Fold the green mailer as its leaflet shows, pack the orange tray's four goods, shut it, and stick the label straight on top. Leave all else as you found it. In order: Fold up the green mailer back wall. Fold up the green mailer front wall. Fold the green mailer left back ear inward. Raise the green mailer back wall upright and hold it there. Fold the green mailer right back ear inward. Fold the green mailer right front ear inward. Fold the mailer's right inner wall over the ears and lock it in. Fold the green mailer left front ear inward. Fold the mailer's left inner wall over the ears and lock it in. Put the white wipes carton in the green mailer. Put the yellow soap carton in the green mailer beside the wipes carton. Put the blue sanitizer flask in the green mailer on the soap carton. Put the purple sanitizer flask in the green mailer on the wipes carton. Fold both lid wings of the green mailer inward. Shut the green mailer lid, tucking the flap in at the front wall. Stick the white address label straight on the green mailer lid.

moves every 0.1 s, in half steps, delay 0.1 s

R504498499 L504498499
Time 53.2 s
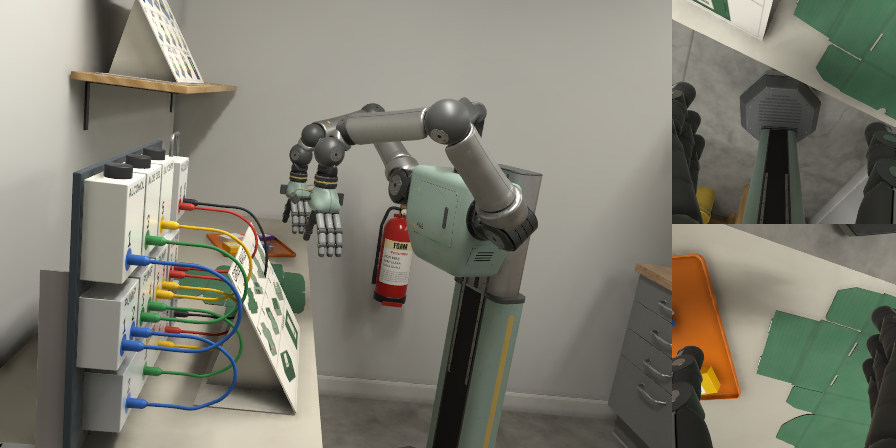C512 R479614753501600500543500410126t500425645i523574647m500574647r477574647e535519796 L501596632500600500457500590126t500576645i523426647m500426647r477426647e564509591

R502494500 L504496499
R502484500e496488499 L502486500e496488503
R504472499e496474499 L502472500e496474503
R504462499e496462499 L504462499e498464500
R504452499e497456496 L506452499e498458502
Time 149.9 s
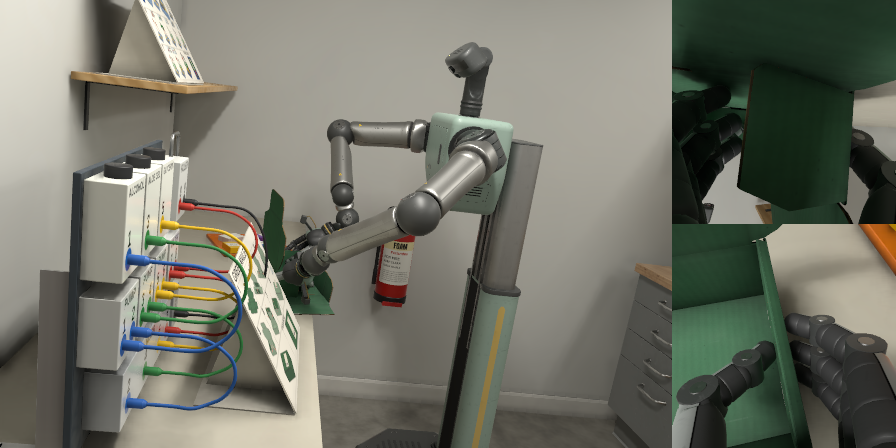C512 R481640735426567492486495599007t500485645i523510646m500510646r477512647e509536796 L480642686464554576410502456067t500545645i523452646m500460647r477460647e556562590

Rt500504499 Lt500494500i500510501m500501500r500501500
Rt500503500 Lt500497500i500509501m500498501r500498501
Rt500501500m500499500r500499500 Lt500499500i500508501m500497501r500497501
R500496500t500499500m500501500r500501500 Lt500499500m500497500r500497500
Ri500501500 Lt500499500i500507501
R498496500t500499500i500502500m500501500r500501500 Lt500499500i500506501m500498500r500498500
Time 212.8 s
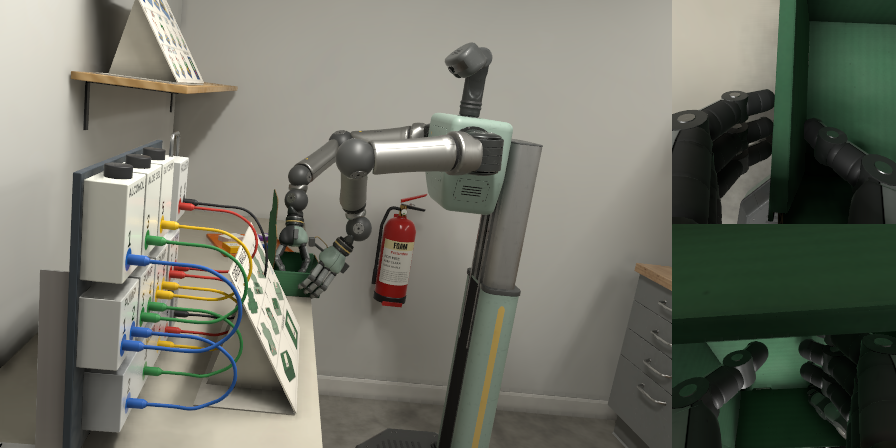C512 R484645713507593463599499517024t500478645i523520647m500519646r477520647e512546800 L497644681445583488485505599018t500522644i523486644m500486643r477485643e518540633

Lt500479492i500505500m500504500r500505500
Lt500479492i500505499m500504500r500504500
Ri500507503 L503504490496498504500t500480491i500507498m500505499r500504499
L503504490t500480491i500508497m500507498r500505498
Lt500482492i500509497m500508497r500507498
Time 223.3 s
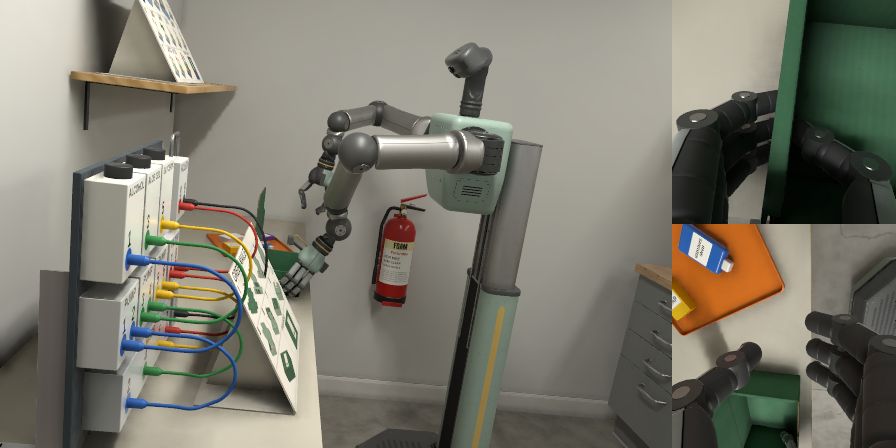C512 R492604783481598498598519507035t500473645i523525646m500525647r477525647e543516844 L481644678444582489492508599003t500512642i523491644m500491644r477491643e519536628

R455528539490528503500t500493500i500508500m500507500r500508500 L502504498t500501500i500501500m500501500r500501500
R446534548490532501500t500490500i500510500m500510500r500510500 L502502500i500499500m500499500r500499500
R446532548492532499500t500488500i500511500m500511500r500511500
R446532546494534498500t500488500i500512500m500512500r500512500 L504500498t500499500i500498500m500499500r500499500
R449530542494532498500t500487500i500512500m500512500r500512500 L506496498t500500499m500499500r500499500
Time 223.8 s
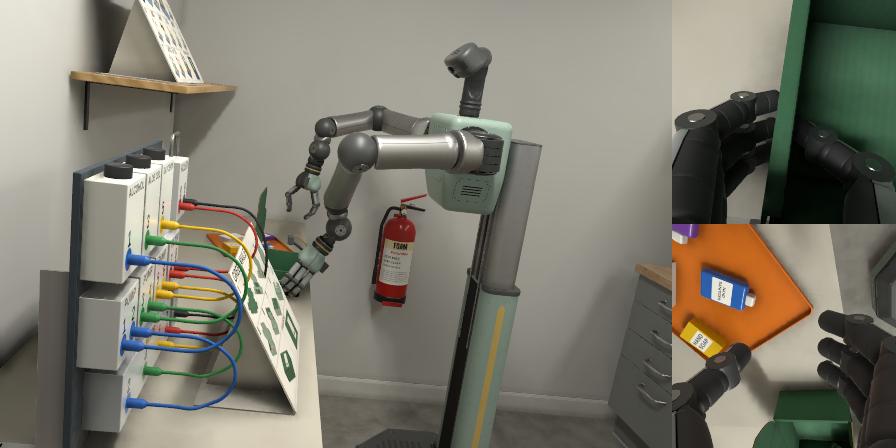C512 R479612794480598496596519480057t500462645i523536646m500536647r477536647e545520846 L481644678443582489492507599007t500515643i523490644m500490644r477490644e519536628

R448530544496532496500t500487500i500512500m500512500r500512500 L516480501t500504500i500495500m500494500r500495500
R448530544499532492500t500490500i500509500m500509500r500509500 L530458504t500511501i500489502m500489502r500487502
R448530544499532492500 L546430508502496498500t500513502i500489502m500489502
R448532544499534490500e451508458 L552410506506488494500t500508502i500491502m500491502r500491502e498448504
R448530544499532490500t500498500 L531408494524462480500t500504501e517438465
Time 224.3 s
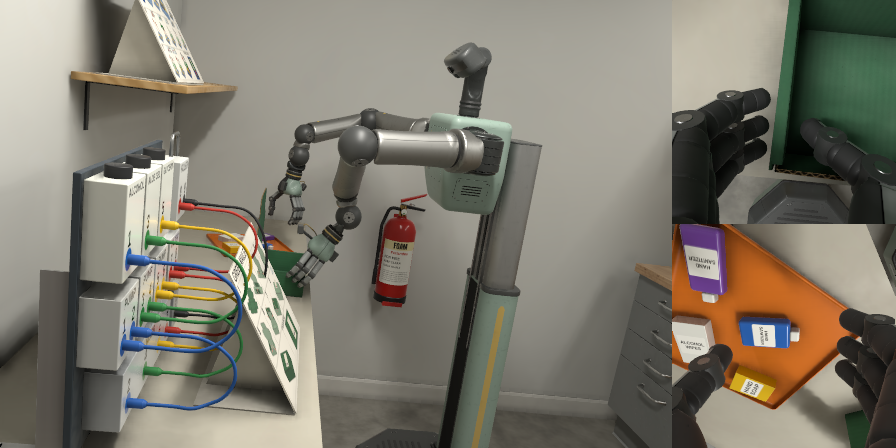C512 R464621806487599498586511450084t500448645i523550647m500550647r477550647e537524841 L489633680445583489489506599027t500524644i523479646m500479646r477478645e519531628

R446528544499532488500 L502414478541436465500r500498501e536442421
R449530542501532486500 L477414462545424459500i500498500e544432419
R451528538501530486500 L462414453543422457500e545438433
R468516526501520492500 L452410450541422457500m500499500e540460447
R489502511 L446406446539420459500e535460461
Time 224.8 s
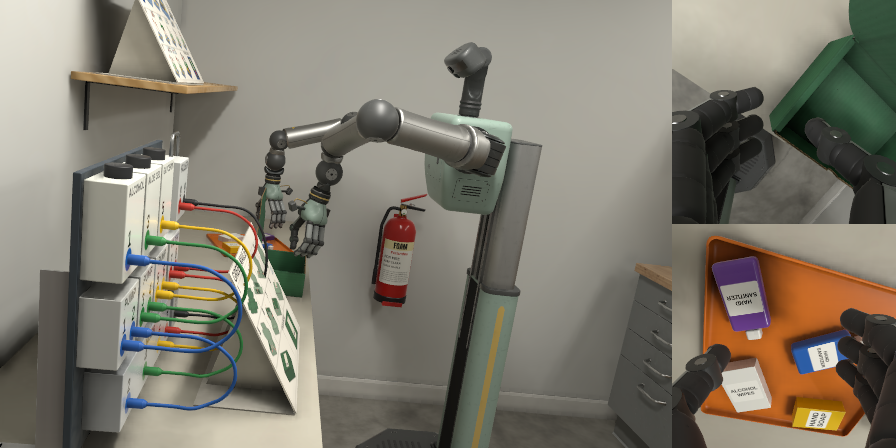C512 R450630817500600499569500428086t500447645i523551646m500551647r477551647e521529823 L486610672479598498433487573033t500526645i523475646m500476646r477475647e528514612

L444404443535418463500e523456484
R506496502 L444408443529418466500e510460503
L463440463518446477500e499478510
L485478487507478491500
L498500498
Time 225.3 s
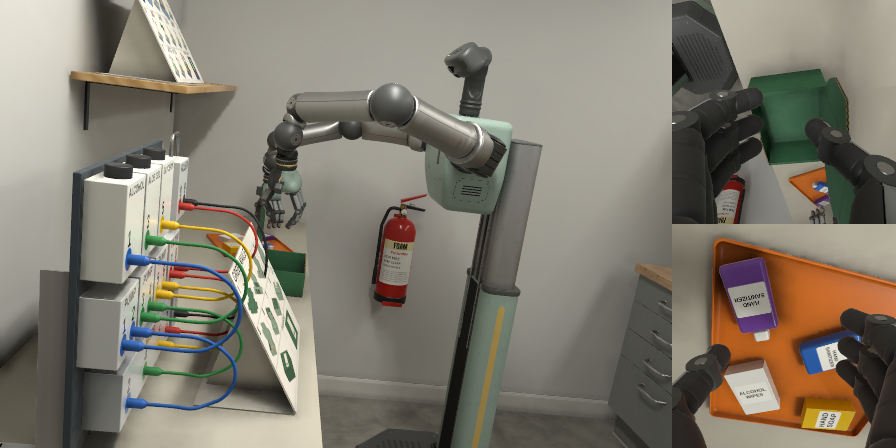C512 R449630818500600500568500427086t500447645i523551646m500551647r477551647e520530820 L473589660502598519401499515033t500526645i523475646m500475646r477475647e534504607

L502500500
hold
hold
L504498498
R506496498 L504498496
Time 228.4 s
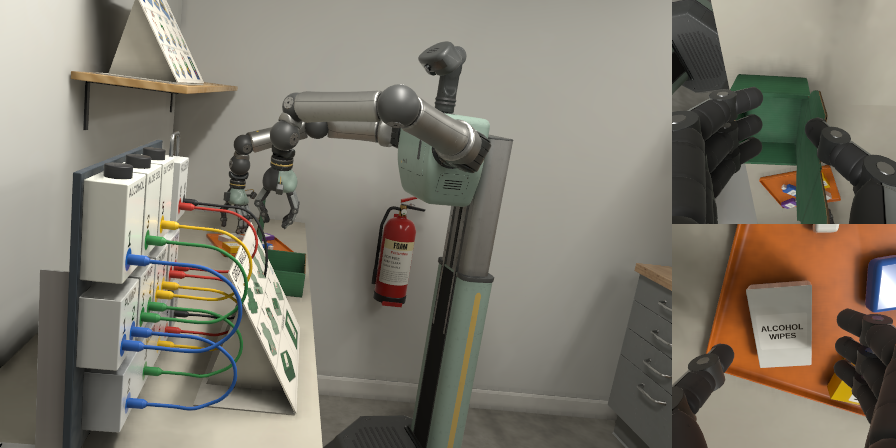C512 R421640809500600500580500440078t500452645i523547646m500548647r477548647e487536824 L470589658499598519400499498033t500526645i523475646m500475646r477475647e539504616

R504536499i500495500r500496500
R504522499t500502500i500495500m500495500r500496500
Rt500503500i500495500m500495500r500495500
Rt500504500i500495500m500495500r500495500
Rt500504500i500495500m500495500r500495500
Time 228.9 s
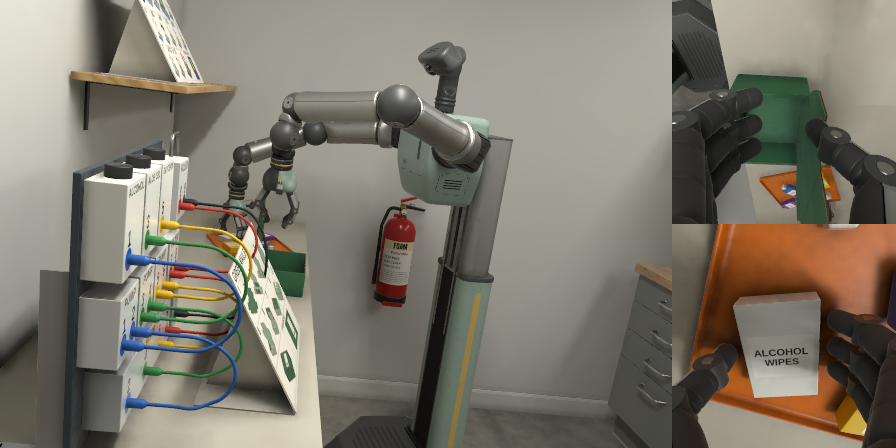C512 R421647809500600500580500440069t500454645i523540646m500541647r477542647e487539822 L470589657499598519400499498033t500526645i523475646m500475646r477475647e539504616

Rt500505500i500495500m500495500r500495500
Rt500505500i500495500m500495500r500495500
Rt500505500i500495500m500495500r500495500
Rt500505500i500495500m500495500r500495500
Rt500505500i500495500m500495500r500495500
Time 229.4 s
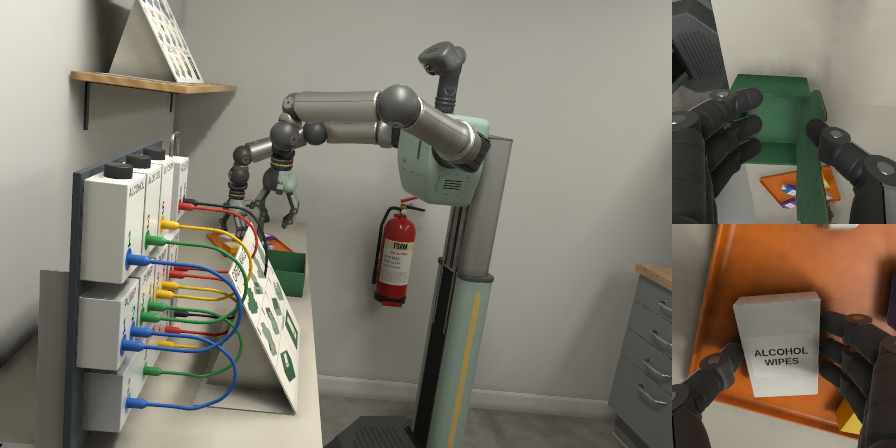C512 R421647809500600500580500440058t500460645i523533647m500535647r477535647e487539822 L470589657499598519400499498033t500526645i523475646m500475646r477475647e539504616

Rt500501500i500500501m500495500r500494500
Rt500499500i500501500m500499500r500494500
Rt500504499i500498499m500499499r500499499
Rt500508499i500496499m500497499r500499499
Rt500512498i500495499m500496499r500498499
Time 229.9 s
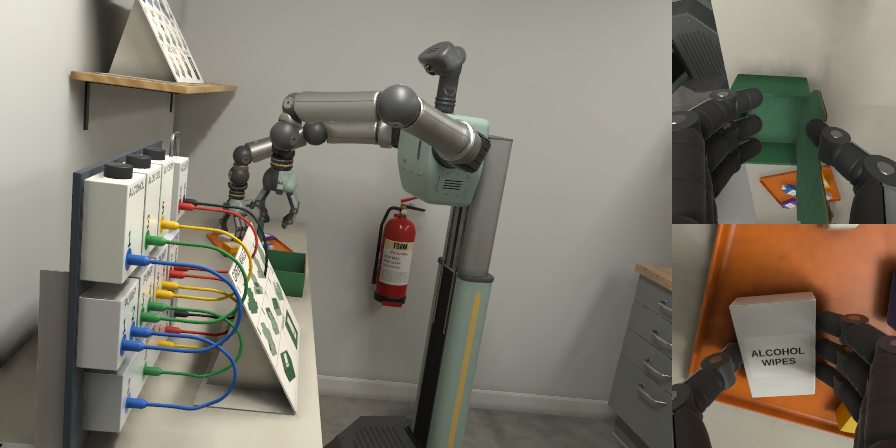C512 R421647809500600500580500440054t500460645i523532647m500531647r477531647e487539822 L470589657499598519400499498033t500526645i523475646m500475646r477475647e539504616

R502498499r500496499
Ri500495499m500495499r500495499
Rt500509499
hold
hold
R504468499
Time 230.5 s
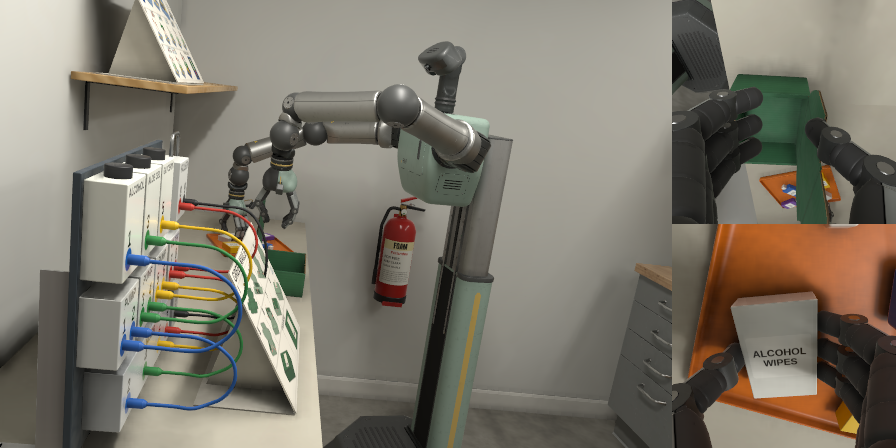C512 R421647809500600500580500440052t500462645i523531646m500531646r477532647e487539822 L470589657499598519400499498033t500526645i523475646m500475646r477475647e539504616

R507436498
R521414485499496504500
R540410467497490505500
R561430448494484509500
R576458431493482513500e538476562
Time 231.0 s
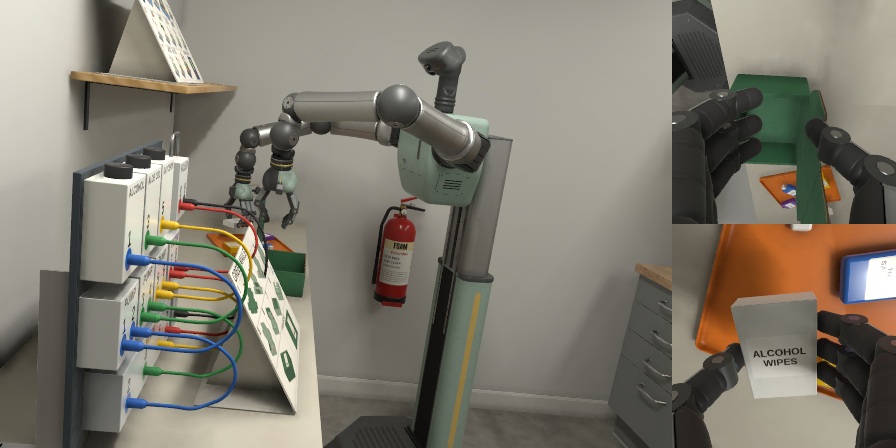C512 R428627802495600497584503446052t500462645i523531646m500531646r477532646e493527837 L470589658499598519400499498033t500526645i523475646m500475646r477475647e539504616

R585480421494482509500e526488542
R586488415493482504500e515498521
R585492413494482500500e504500507
R584494415497482497500e492496492
R585496413497482495500
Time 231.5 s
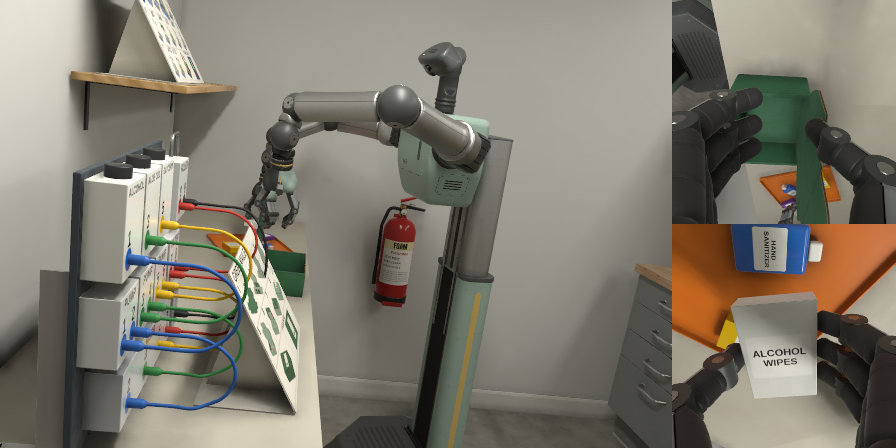C512 R451624780491599491592504461052t500462645i523531646m500531646r477532646e497525843 L470589657499598519400499498033t500526645i523475646m500475646r477475647e539504616

R583496410497484495500
R580496409499484496500
R574494406501484496500
R569494400501482496500e458496423 Le497502503
R561492394501482496500e458492408
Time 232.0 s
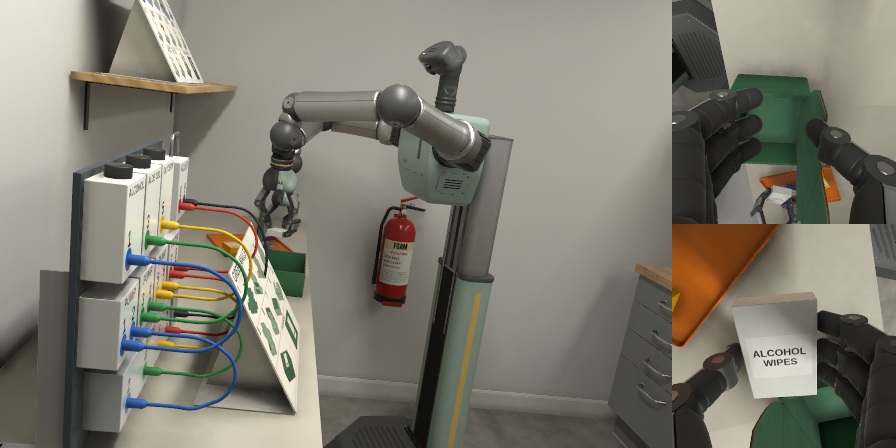C512 R471623754496599489597501476052t500462645i523531646m500531646r477532646e489526829 L470589657499598519400499498033t500526645i523475646m500475646r477475647e539504616

R548490388503484497500
R536492387504484499500
R523494382504484499500
R509498380504484499500e484496364
R496502379506484500500e494476350 Le495504505
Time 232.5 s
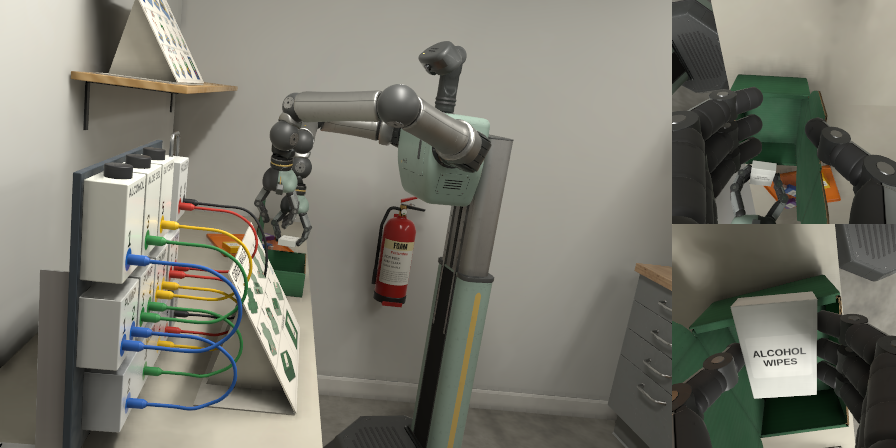C512 R480622726499600492599500489052t500462645i523531646m500531646r477532646e482525804 L470589657499598519400499498033t500526645i523475646m500475646r477475647e539504616

R489504383510484501500e509476345
R483506382508484502500
R485510391506486502500
R490502429502490501500
hold
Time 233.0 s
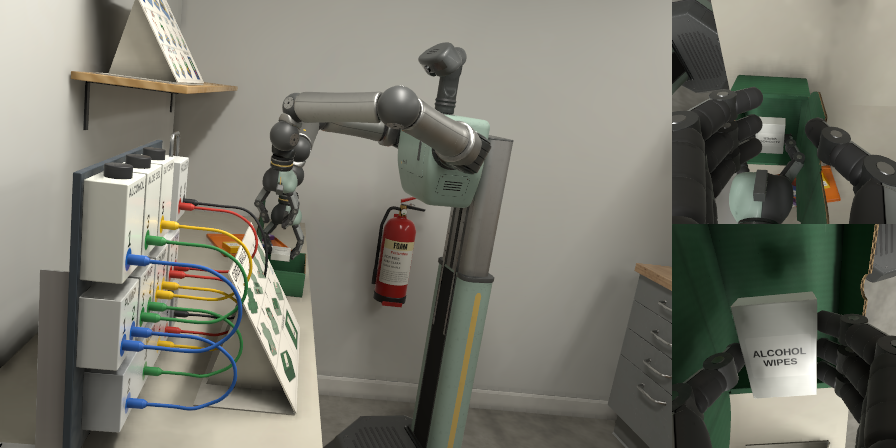C512 R476624693500600501600500504052t500462645i523531646m500531646r477532646e486523761 L470589657499598519400499498033t500526645i523475646m500475646r477475647e539505616

hold
hold
R501498502
hold
R504508501
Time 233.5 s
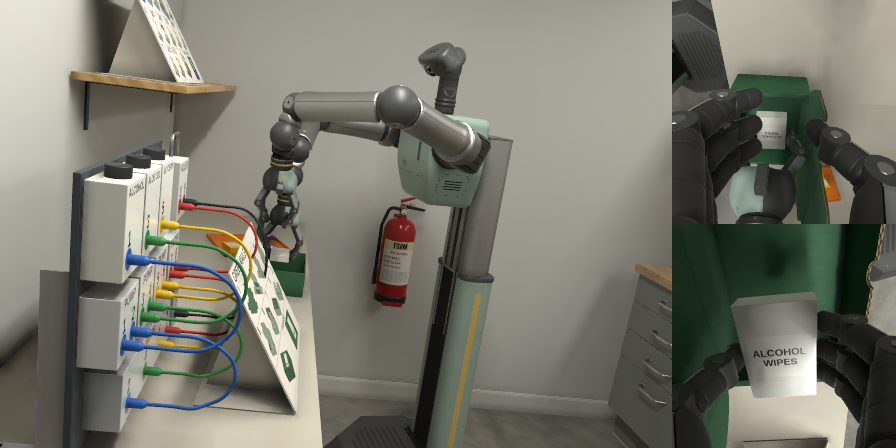C512 R476624693500600500600500504052t500462645i523531646m500531646r477532646e486523761 L470589657499598519400499498033t500526645i523475646m500475646r477475647e539505616

R509526504
R511544505
R507560506
R501566504
R501566502
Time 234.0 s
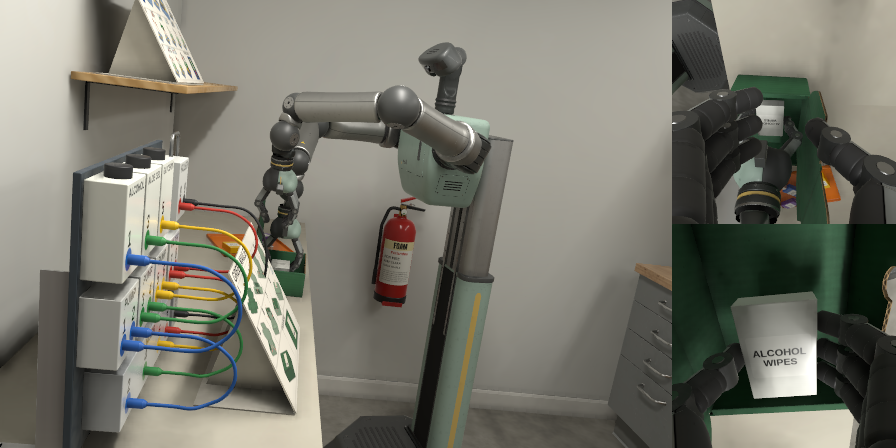C512 R477637694500600500600500504052t500462645i523531646m500531646r477532646e486531760 L470589657499598519400499498033t500526645i523475646m500475646r477475647e539505616

R501556502
R501542502
R501524502
hold
hold
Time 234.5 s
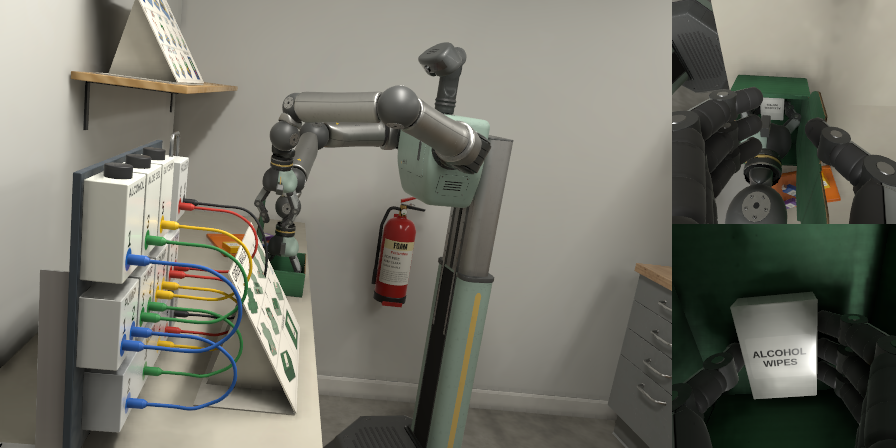C512 R477647693500600500600500504051t500462645i523531646m500531646r477531646e488538758 L470589657499598519400499498033t500526645i523475646m500475646r477475647e539505616

hold
R501500502502500501500t500507500m500496500r500497500
R501498502t500503500i500498500m500499500r500499500
Rt500499500i500501500m500501500r500501500
R501496504
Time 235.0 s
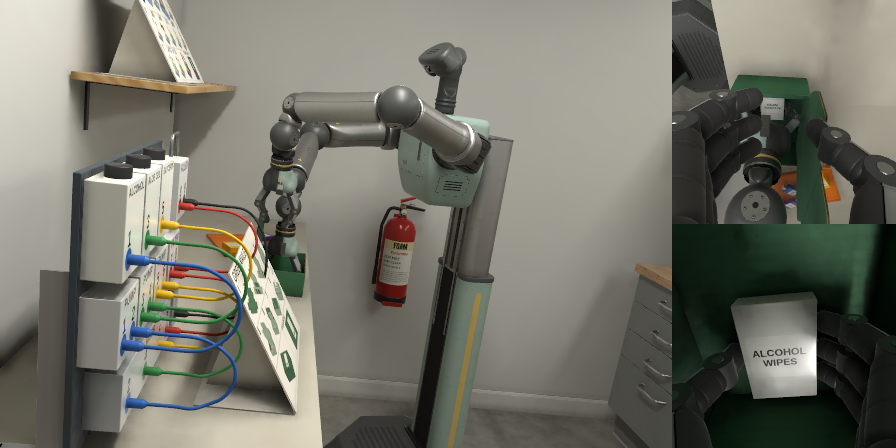C512 R477647693500600501600500504053t500461645i523531646m500532647r477532647e488538757 L470589657499598519400499498033t500526645i523475646m500475646r477475647e539505616

Rt500499500i500501500m500501500r500501500
R501488502t500499500i500501500m500501500r500501500
R504454501t500497500i500503500m500503500r500503500
R504418501t500493500i500508500m500508500r500508500e495446511
R503392503t500491500i500512500m500511500r500511500e493430513
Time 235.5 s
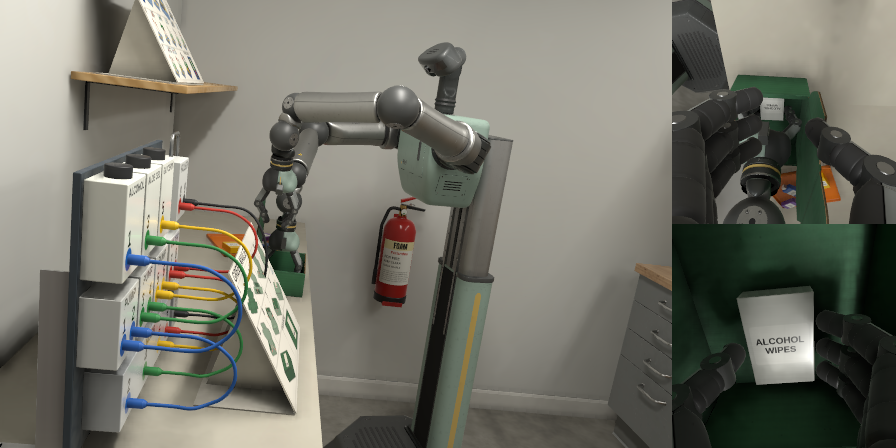C512 R477640693500600500600500504058t500459645i523534646m500534647r477535647e487535758 L470589657499598519400499498033t500526645i523475646m500475646r477475647e539505616

R504382509498498499500i500511500m500511500r500510500e491426525
R513404545496492501500t500496500
R519434586491486502500t500499500
R521460611491484502500
R518476620493484502500r500501500
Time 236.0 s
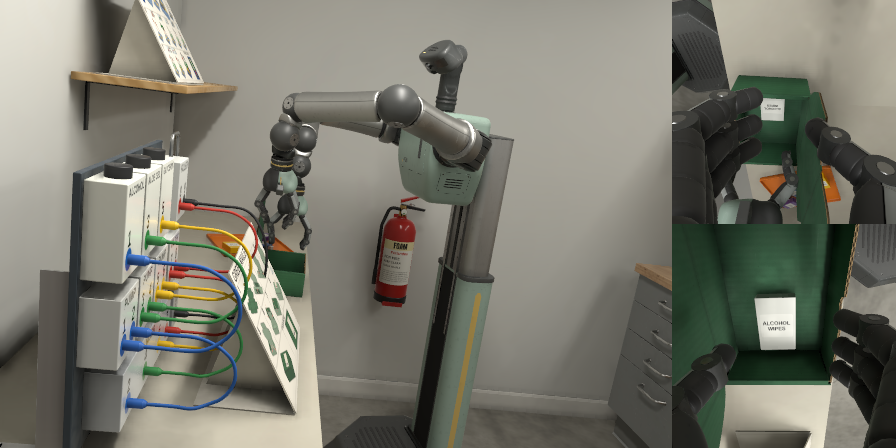C512 R480615709498600495599503513077t500452645i523546646m500546647r477545647e482516782 L470589657499598519400499498033t500526645i523475646m500475646r477475647e539504616

R516488622499484502500
R510494620503484503500
R498498619503484503500e517488608
R484502618503486503500e524490606
R466508613503486503500e527500596
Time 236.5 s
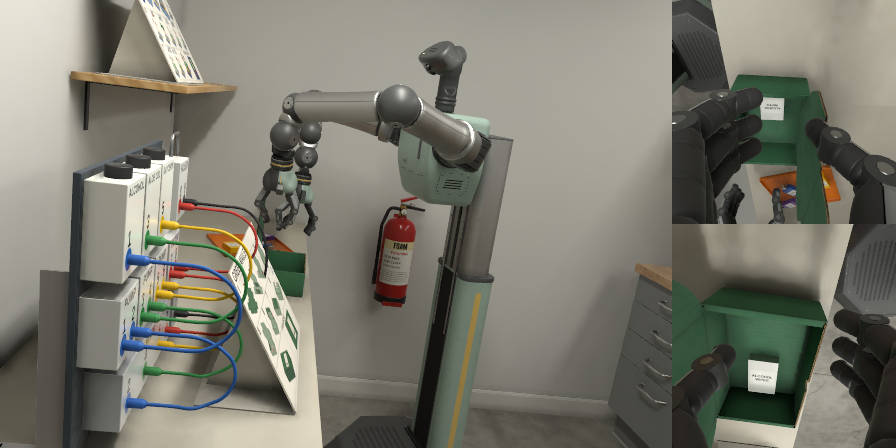C512 R480614742495600495596506528077t500452645i523546646m500546647r477546647e485513814 L470589657499598519400499498033t500526645i523475646m500475646r477475647e539505616

R447512606503484503500
R430518593503484503500
R415522579503486503500
R405526564503486503500
R399528554501484502500
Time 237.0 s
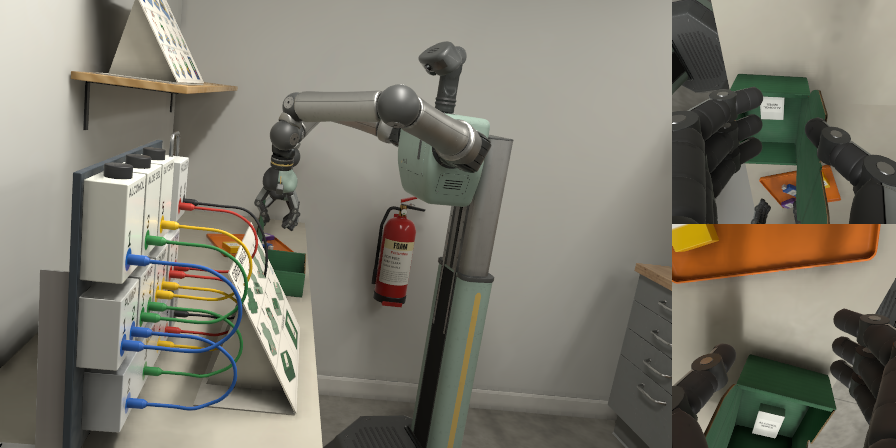C512 R459620766494600496591507541077t500452645i523546646m500546647r477546647e491517830 L470589658499598519400499498033t500526645i523475646m500475646r477475647e539504616

R395528547501484502500e490510483
R396528541501486502500e483512469
R393528538501486504500e480520460
R402528534499486504500e480522458
R441516522499490504500
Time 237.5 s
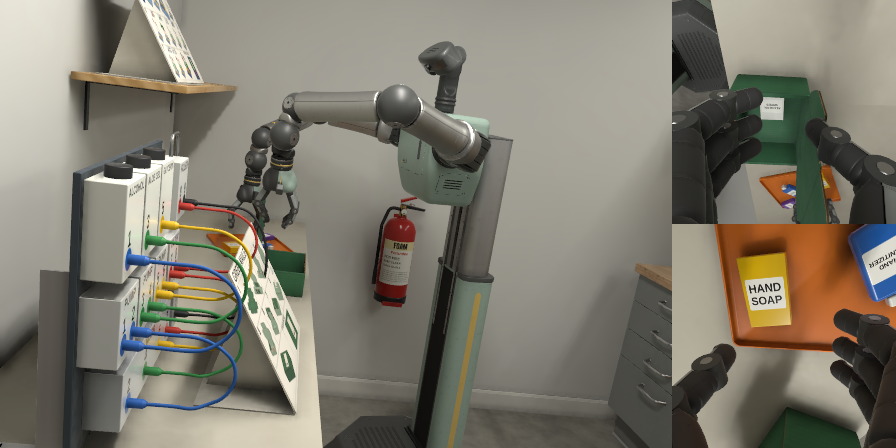C512 R433628776494600496585508552077t500452645i523546646m500546647r477546647e488520825 L470589657499598519400499498033t500526645i523475646m500475646r477475647e539504616

R481502508
hold
R504496499
R502502499t500502500i500498500m500498500r500498500
R503526497500502500500t500505500i500495500m500495500r500495500
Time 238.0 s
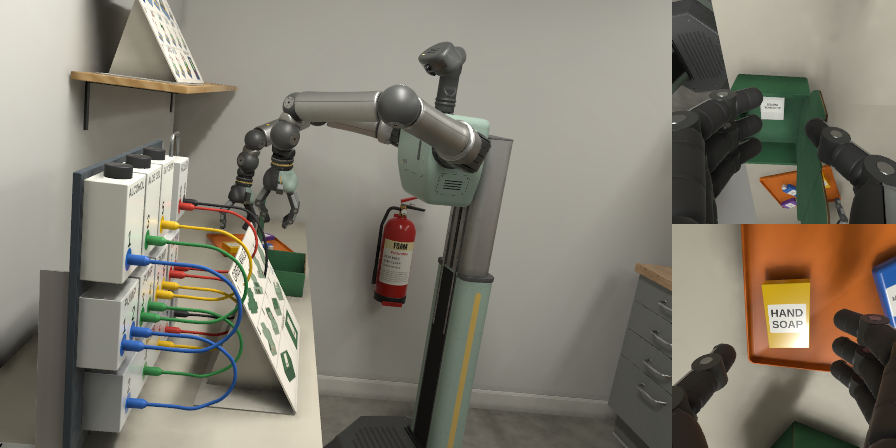C512 R428629778492600495583509555077t500452645i523546646m500546647r477546647e486522822 L470589657499598519400499498033t500526645i523475646m500475646r477475647e539504616

R503550495500504500500i500495500
R503556497i500495500m500495500r500495500
R504552499t500505500i500495500m500495500r500495500
R504546499i500495500m500495500r500495500
R502538501t500505500i500495500m500495500r500495500
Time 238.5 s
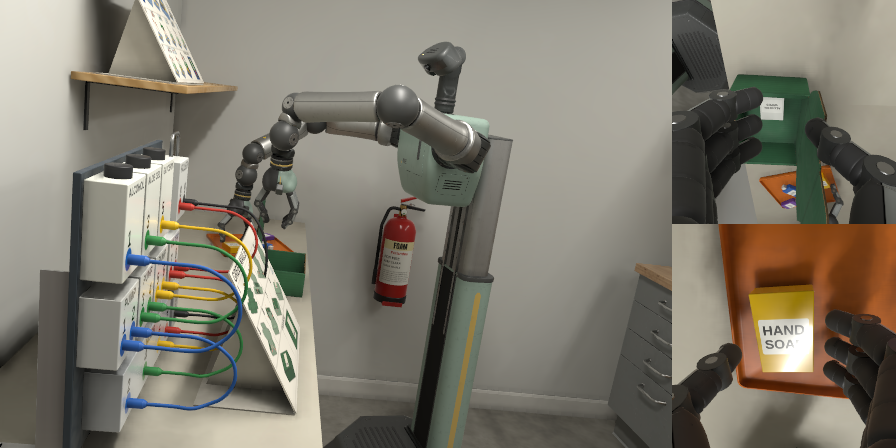C512 R428642777493600495584509553064t500457645i523539646m500539647r477539647e485528819 L470589657499598519400499498033t500526645i523475646m500475646r477475647e539504616

R502522501t500505500i500495500m500495500r500495500
Rt500505500i500495500m500495500r500495500
Rt500505500i500495500m500495500r500495500
Rt500505500i500495500m500495500r500495500
Rt500505500i500495500m500495500r500495500
